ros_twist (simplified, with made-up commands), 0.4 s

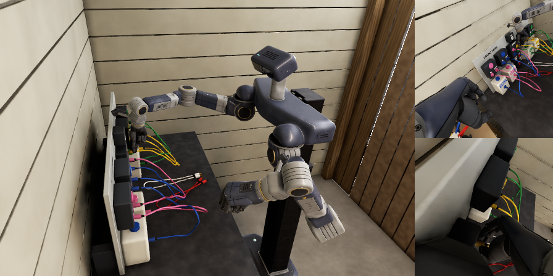R 638 -189 252, 20 39 -90, -10 -90 -42, 6, tips 10 36 124, 26 56 126, 5 58 126, -10 43 56, -22 42 51. L 364 438 408, 12 -25 -96, -88 43 -22, 12, tips 15 -28 124, 16 -66 125, 6 -44 75, -10 -40 66, -21 -39 59. Base. Camera 602 1032 1014, -22 -83 -51, -97 25 2

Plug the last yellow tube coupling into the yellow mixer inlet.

right_twist: {linear: {x: -0.025, y: -0.004, z: -0.003}, angular: {x: -0.01, y: 0.04, z: -0.01}}
right_gripper: {position: 0.000}
right_thumb: {thumb_x: -0.007, thumb_y: -0.068, thumb_z: 0.026}
right_index: {index_x: 0.006, index_y: 0.046, index_z: 0.013}
right_middle: {middle_x: 0.002, middle_y: 0.045, middle_z: 0.015}
right_ring: {ring_x: 0.000, ring_y: -0.003, ring_z: 0.014}
right_little: {little_x: 0.000, little_y: -0.002, little_z: 0.008}
left_twist: {linear: {x: 0.005, y: 0.002, z: -0.002}, angular: {x: 0.00, y: 0.00, z: 0.00}}
left_gripper: {position: 0.012}
left_thumb: {thumb_x: 0.000, thumb_y: 0.000, thumb_z: 0.000}
left_index: {index_x: 0.000, index_y: 0.000, index_z: 0.000}
left_middle: {middle_x: 0.000, middle_y: 0.000, middle_z: 0.000}
left_ring: {ring_x: 0.000, ring_y: 0.000, ring_z: 0.000}
left_little: {little_x: 0.000, little_y: 0.000, little_z: 0.000}
cmd_vel: {linear: {x: 0.002, y: 0.000}, angular: {z: 0.004}}
